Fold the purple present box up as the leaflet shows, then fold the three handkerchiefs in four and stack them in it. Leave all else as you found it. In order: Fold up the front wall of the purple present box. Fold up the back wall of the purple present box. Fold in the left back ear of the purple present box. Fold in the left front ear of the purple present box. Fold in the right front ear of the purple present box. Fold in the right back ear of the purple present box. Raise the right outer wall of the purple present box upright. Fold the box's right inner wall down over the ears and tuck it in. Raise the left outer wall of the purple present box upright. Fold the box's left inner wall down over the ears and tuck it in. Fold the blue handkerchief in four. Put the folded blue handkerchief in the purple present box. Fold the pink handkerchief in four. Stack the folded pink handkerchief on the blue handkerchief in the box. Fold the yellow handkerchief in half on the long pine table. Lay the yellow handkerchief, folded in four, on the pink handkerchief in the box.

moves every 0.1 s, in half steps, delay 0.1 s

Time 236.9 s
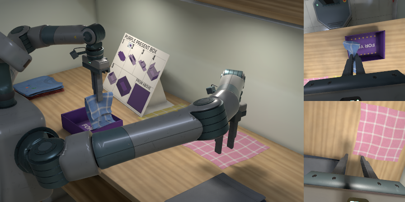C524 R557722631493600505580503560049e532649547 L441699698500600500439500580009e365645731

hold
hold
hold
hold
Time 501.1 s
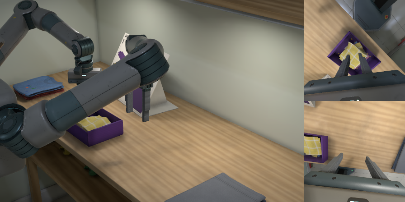C524 R481699657496600496560499420090e492618575 L430713701500600501400500499034e368625755

L501520480500450498500e521492485
L501524480500450498500e521494487
L499528482500452500500e523500486
L501530484500454500500
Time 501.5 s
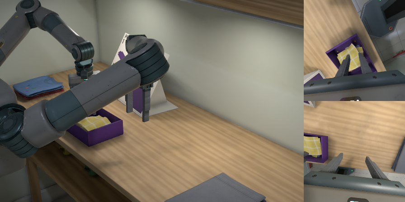C524 R481699657496600496560499420090e492618575 L430716698500600501404500471034e371623752

L499530488500456500500
L499530490500458500500
L497530492500466498500
L498530494500474498500
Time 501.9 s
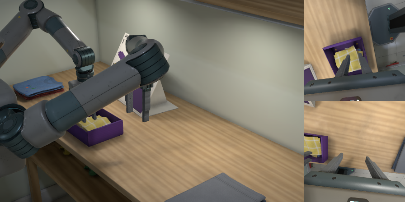C524 R481699657496600496560500420090e492619575 L431721696499600501415500448034e374623751

L498530496500484498500
L498530496500490500500
L498530496
L500530498500496500500
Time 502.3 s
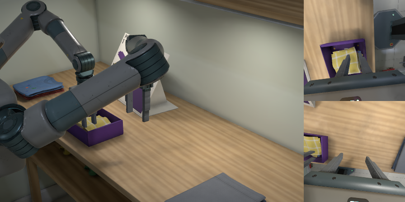C524 R481699657496600496560500420090e492619575 L431726695500600501421500438034e377625750

L498530498
L498528498e514514499
L498528498500498500500
L498524498
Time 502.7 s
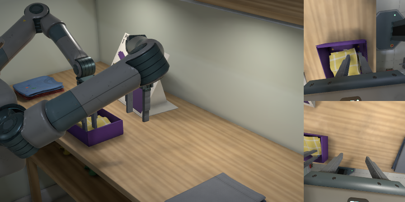C524 R481699657496600496560500420090e492618575 L431731695499600501423500437034e379628751

L498518498
hold
hold
hold
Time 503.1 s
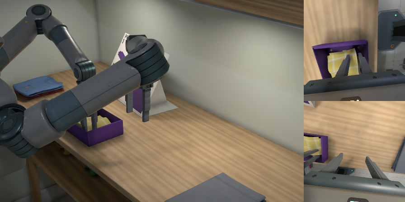C524 R481699657496600496560500420090e492618575 L431735695499600501423500436034e380629750

hold
L496500498500498498487
L494502496498498498480
L492502495
L492502495498498500495
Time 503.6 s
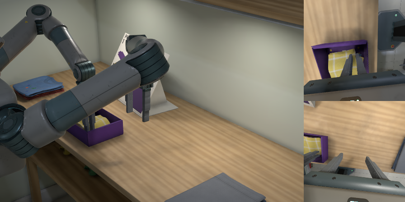C524 R481699657496600496560500420090e492618575 L430735695500600501423500436014e380629751

L492500495500500500500
L492500495500500500495
L491500493
hold
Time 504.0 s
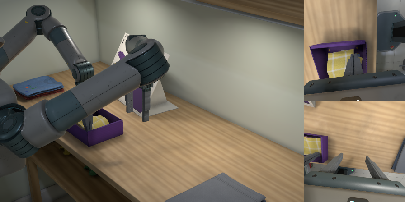C524 R481699657496600496560500420090e492618575 L429735694500600500424500435002e380630751

L493498492
L494498494
hold
hold
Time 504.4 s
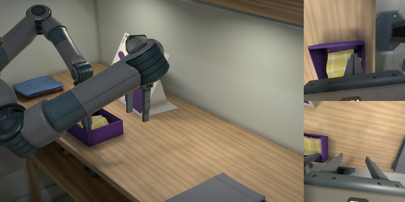C524 R481699657496600496560500420090e492618575 L429736693500600500424500435002e380629751

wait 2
L494496500500502500500
L492494503500504500500
L488492505500506500500
L486492507500508500500
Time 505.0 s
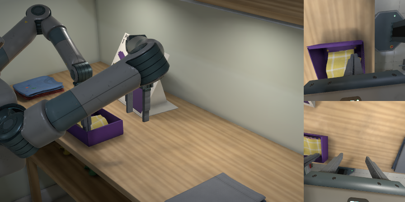C524 R481699657496600496560500420090e492618575 L428735693500600500423500436002e379629751

L485492509500510500500
L485492509500510500500
L483494511500512500500
L483496511500514500500
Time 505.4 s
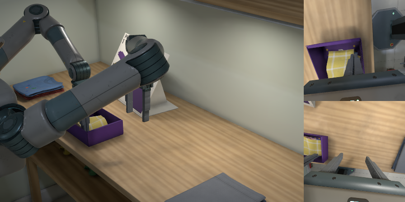C524 R481699657496600496560500420090e492618575 L426734694500600500420500440002e377629752

L483496513500514500500
L483496511500514500500
L485496511500514500500
L485498509500514500500
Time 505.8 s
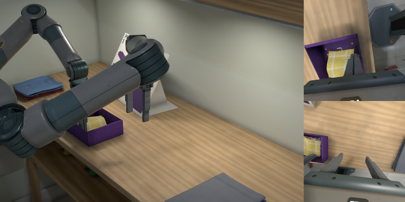C524 R481699657496600496560500420090e492618575 L424734696500600500416500446002e374629754

L487498509500512500500
L488498507500510500500e490498505
L490498505500508500500
L494498504
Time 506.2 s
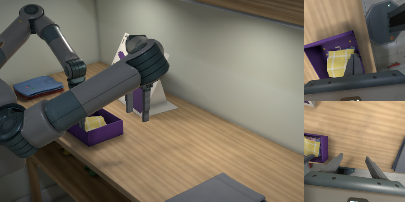C524 R481699657496600496560500420090e492618575 L422734698500600500412500452002e371630756

L496498502500504500500
hold
hold
hold
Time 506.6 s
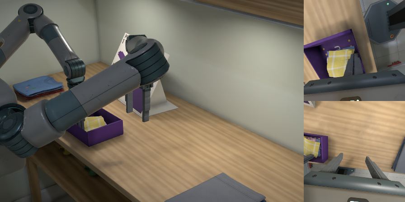C524 R481699657496600496560500420090e492618575 L421733699500600500411500454002e370629756

L498496500
L498492500
L498486502
L498482504
L498476504
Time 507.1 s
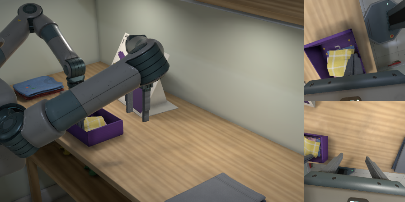C524 R481699657496600496560500420090e492618575 L421732699500600500411500454002e370629756

L496474506
L496472506
L496472506
L498474506
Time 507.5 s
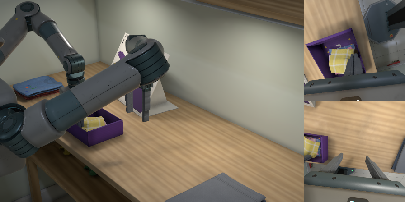C524 R481699657496600496560500420090e492618575 L421729700500600500411500454002e368627756

L498476504
L498480504
L498484502
L498488502
